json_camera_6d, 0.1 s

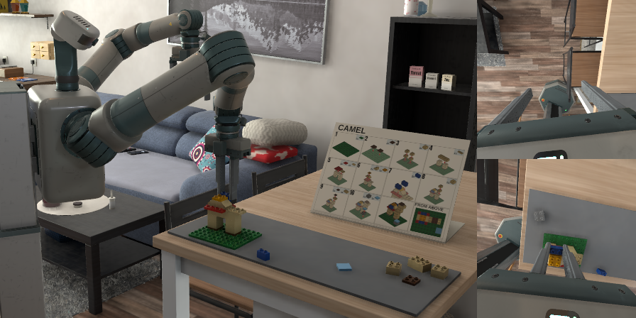R -32 99 1747, -1 97 25, 81 16 -57, 30. L -168 -225 2172, -1 97 25, 86 14 -49, 128. Base. Camera 1546, 1 -97 -26
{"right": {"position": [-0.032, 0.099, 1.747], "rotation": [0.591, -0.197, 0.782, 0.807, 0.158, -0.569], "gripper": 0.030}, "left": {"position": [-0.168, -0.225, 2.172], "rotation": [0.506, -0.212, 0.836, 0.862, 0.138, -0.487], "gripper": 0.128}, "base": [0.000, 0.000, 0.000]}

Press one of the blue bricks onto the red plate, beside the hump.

{"right": {"position": [-0.033, 0.100, 1.746], "rotation": [0.591, -0.197, 0.782, 0.807, 0.158, -0.569], "gripper": 0.021}, "left": {"position": [-0.168, -0.225, 2.172], "rotation": [0.506, -0.212, 0.836, 0.862, 0.139, -0.487], "gripper": 0.128}, "base": [0.000, 0.000, 0.000]}
